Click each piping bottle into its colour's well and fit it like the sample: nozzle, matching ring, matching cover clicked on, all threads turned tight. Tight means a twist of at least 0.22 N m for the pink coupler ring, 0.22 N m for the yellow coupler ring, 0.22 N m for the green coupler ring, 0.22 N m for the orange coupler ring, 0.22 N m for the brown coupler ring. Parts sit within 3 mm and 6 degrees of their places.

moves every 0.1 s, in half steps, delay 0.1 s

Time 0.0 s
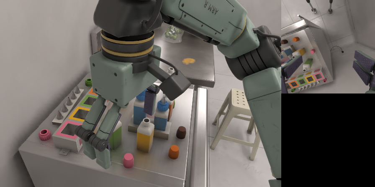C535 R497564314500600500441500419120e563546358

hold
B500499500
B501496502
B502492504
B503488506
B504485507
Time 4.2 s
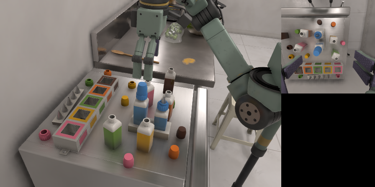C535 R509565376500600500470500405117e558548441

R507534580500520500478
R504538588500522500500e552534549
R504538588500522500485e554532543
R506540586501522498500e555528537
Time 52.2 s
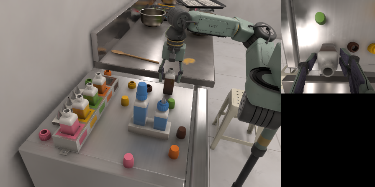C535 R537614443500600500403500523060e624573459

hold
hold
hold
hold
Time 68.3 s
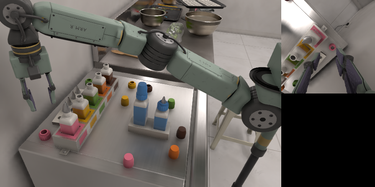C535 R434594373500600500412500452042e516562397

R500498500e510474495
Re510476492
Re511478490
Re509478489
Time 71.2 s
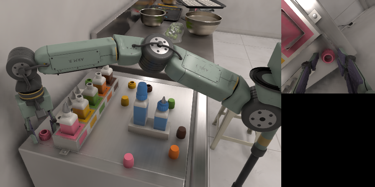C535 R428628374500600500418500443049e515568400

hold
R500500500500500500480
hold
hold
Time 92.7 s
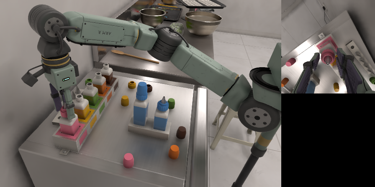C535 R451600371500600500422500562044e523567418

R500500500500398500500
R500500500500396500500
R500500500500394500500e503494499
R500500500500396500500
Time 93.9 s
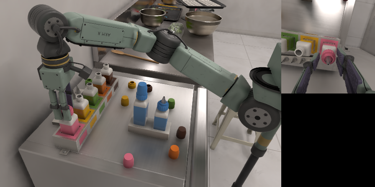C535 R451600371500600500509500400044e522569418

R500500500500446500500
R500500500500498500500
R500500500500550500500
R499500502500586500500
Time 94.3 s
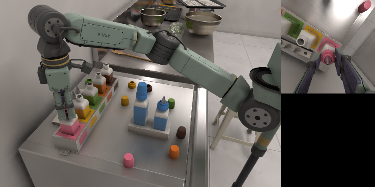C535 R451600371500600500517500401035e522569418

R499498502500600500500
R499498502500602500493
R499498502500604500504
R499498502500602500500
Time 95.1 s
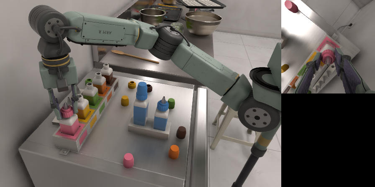C535 R451600371500600499402500479034e524564418

R499498502501602498500
R501498503501602498500
R501498503501602498500
R501496503501604498500
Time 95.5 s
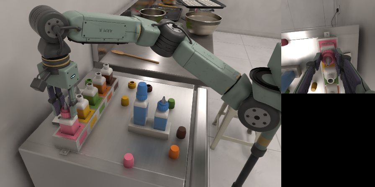C535 R451600371500600500415500553034e525561418

R499496502501602498500
R501496503500604500500
R501496503500602500500
R501496503500600500500e499496497
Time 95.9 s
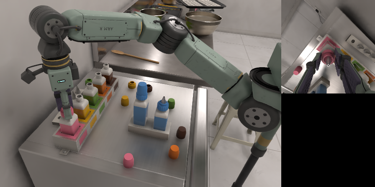C535 R451600371500600500476500597034e527558417

R501496503500590500500
R499496502500576500500
R500496500500560500500
R499496502500544500500
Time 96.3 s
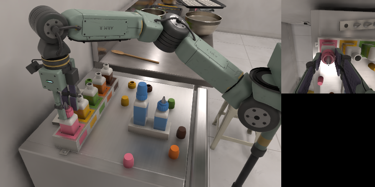C535 R451600371500600500531500595034e527557417

R501496503500526500500
R501496503
hold
hold
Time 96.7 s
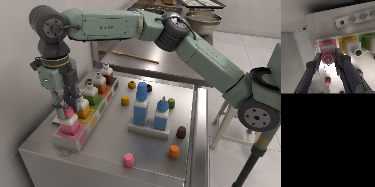C535 R451600371500600500541500591034e527556417

R501498503500516500500e495510504
R501498503500528500500e492516505
R502498501500520500500
hold
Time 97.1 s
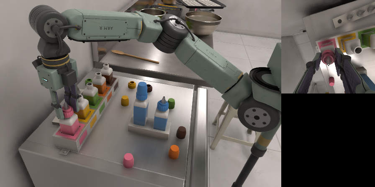C535 R451600371499600499552501585034e527558417

hold
R502498501501502498510
hold
hold
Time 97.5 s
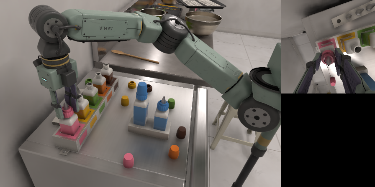C535 R451600371500600500553500585039e527558417

hold
hold
hold
R501474498500492500500
R504452498500484500500
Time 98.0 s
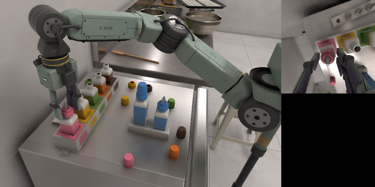C535 R451599371500600500553500585044e527557416

R522458490500480500500
R543482480500476500500
R566510470500474500500
R582534464500474500500e525508546
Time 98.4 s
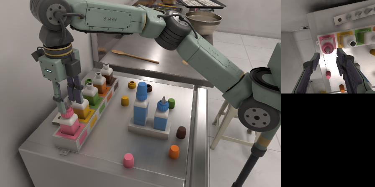C535 R458592368500600500538500592044e530554419

R591548460500474500500e520520548
R589552459499476497500e506540544
R591554460499476497500e501544536
R589554459498474499500
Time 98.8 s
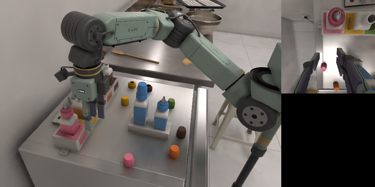C535 R477602359499600500520500598044e533561429

R585554461498474499500
R579554464499474497500
R556548474499478497500
R534538483499484497500
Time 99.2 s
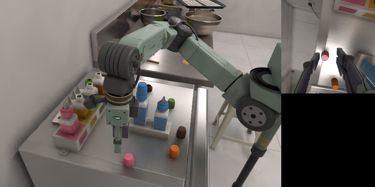C535 R494614351499600500501500600044e534565432

R516520493499490497500
R504506498
hold
hold
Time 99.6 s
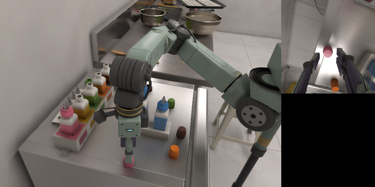C535 R497618350500600500495500600044e533566432

R501520498
R501538498
R500542500
R500532500
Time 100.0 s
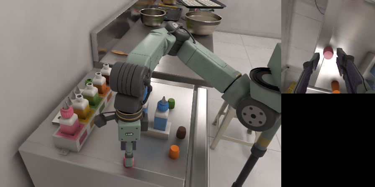C535 R497623349501600500495500600044e532569433

R500522500
R500512500
hold
hold
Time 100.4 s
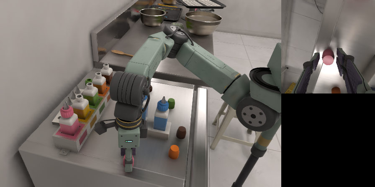C535 R497627349500600500495500600044e532570433

R500500500499500502460
R500500500500500500460
R500500500500500500460
R500500500500500500463
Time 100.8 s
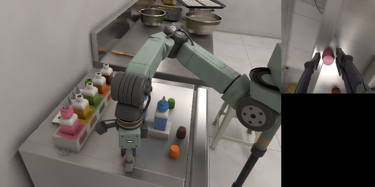C535 R497627349500600500495500600033e532570433

hold
hold
hold
hold
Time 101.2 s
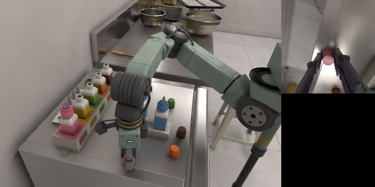C535 R498627349500600500495500600030e532570433

hold
hold
R500474500500494500500
R497444501500488500500
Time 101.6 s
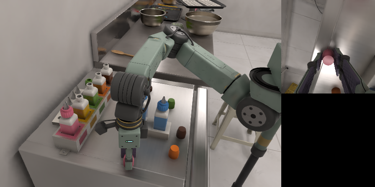C535 R498627349500600500494500600030e532570433

R491422504500482500500e503480492
R484416507500480500500e500480488
R474420512500478500500
R461426518502478501500
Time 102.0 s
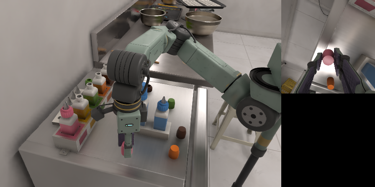C535 R495610351500600499481501598030e533565431

R445436525502478501500
R429440531500478500500
R420450535500478500500
R415454539502478501500
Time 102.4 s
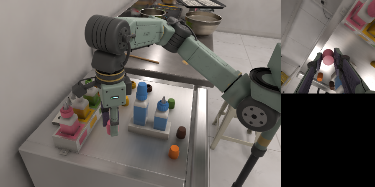C535 R482595357500600499465501593030e530563426

R412454539502478501500
R411454541501478503500
R415458539501478503500
R421466536501480503500
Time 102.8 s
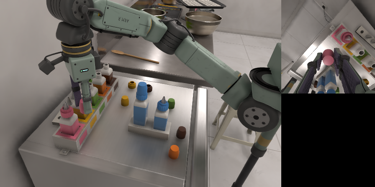C535 R463585365501600499449501586030e526560417

R435482528502482501500
R458498519503484502500
R478502510
R493500503501498503500
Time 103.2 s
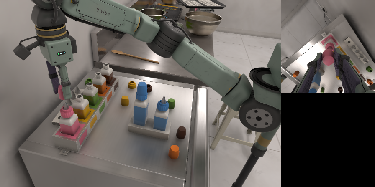C535 R452582371501600500439500579030e522560410

hold
hold
R500522500
R500542500
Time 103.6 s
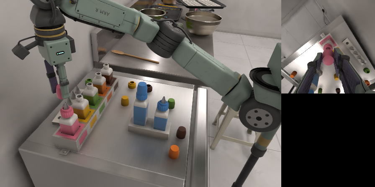C535 R451582371500600500439500579030e523560412

R500548500
R500540500
R500532500
R500528500
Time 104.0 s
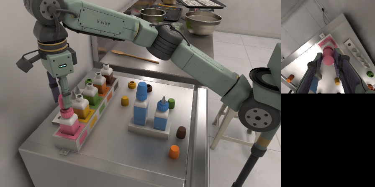C535 R451592371500600500439500579030e523565416

R500522500
R500520500
R498526499
R498532499
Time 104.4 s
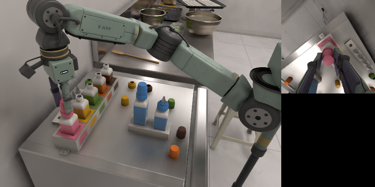C535 R451594371499600500439500579030e523566417

hold
hold
R498520499
R498510499
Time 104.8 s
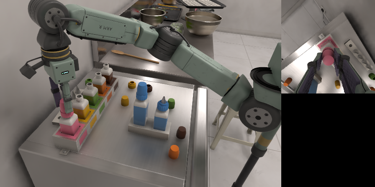C535 R451595371498600500439499579030e523566417

R498502499
R500496500
hold
hold
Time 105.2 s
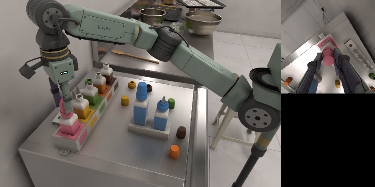C535 R451595371499600500439500579030e523566417

R500500500500500500500
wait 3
R500500500500500500512
hold
hold
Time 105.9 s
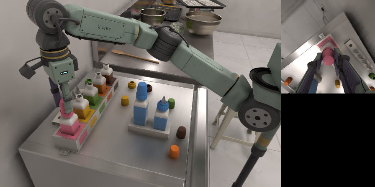C535 R451595371499600500439500579032e523566417

hold
hold
hold
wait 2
R500474500
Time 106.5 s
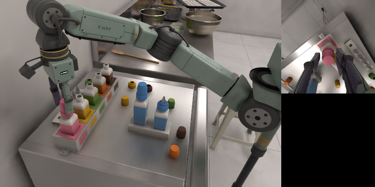C535 R451594371499600500439500579042e523565417

R500448500498498499500
R498440503500490500500
R494452513500480500500
R482476536500470500500
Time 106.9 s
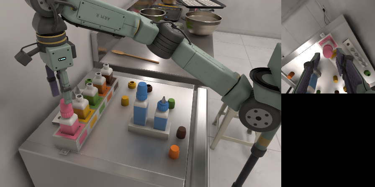C535 R451583372500600500433500574042e523560412

R471504558500466500494
R465528572500464500500
R462542580502464501489
R464548577502464501500
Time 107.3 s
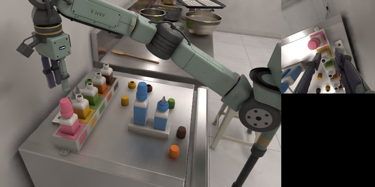C535 R444588387500600500416500554032e522563413

R467554572500464500500
R472560560500464500500
R477568549502464501500
R483572534502464501500
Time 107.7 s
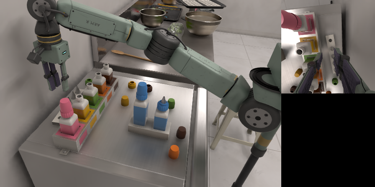C535 R438601400500600500404501529030e521570417

R489572521502464501500
R495560511500468500500
R498542503500474500500
R500522500
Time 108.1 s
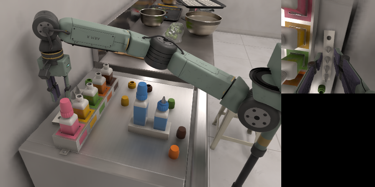C535 R436614403501600500400501505030e521577421

R501506498499496502500
hold
R500500500500500500500
R500504500
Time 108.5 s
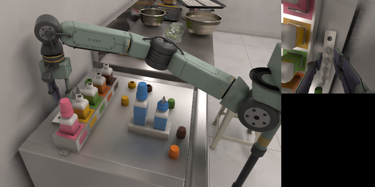C535 R436615403500600500400500503030e522577422

R500520500
R500538500
R500542500
R500534500
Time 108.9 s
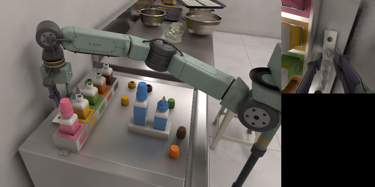C535 R436621403500600500400500503030e522581424

R500522500
R500512500
R500506500
hold
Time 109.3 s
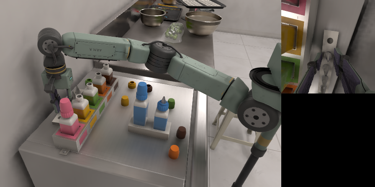C535 R436625403500600500400500503030e522582425

hold
R500498500500500500482
R500500500
hold
hold
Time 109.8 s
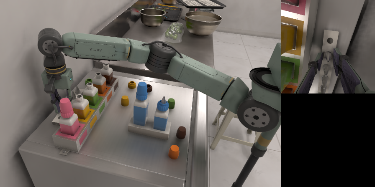C535 R436625403500600500400500504021e522582425

hold
hold
hold
R500500500500500500496
hold
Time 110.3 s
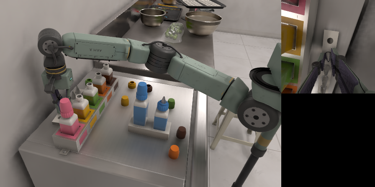C535 R436625403500600500400500504015e522582425

hold
hold
hold
R500474500
R500446500500498500500
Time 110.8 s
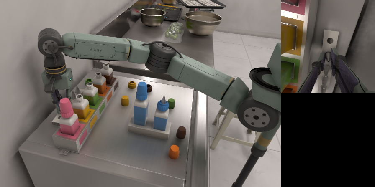C535 R436623403500600500400500504015e522581424

R503418499500496500500
R505406496500496500500
R515406488500496500500
R526414481500496500500
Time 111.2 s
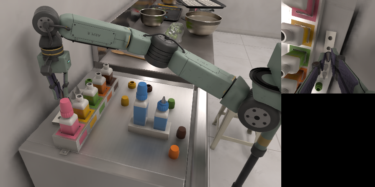C535 R438604402500600500400500501015e522572420

R539426472500496500500
R548442464501496498500
R559454459501496498500
R562466456498496499500
